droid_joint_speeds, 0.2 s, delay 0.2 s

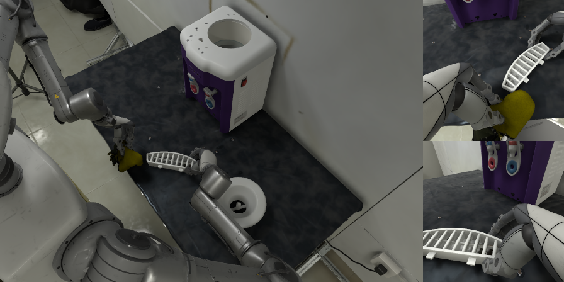R joints 33 48 -77 115 14 -31 86, 481 -26 29, -21 53 -82, 93 36 0, 41, tips 14 21 134, 25 80 135, 6 77 135, -12 73 131. L joints 78 66 -131 144 11 -48 140, 357 159 98, -38 -36 -85, -90 -7 43, 9, tips 15 -29 136, 25 -52 135, 7 -56 138, -11 -49 130. Torso joints 756. Base. Camera 100 -424 1088, 41 32 -85, 64 -77 1

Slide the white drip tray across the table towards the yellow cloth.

[0.00, 0.00, 0.00, 0.00, 0.00, 0.00, 0.00, 0.75, 0.000, 0.000, 0.000, 0.000, 0.000, 0.000, 0.000, 0.000, 0.000, 0.000, 0.000, 0.000, 0.00, 0.00, 0.00, 0.00, 0.00, 0.00, 0.00, 1.00, -0.002, 0.014, 0.010, 0.004, -0.009, 0.003, 0.000, 0.000, 0.000, 0.000, 0.000, 0.000, 0.000, 0.000, 0.000, 0.00]
